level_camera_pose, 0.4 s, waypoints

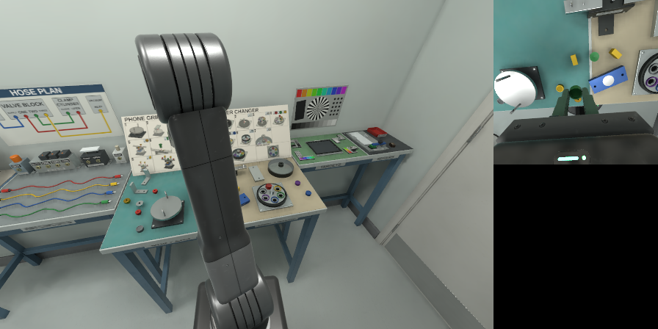R -152 515 544, -1 100 0, 98 1 21, 24. Base. Camera 648, 0 62 79, 100 0 0
R462629386499600500598501521024 B500500500

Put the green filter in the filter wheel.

R500629390500600500598500521000
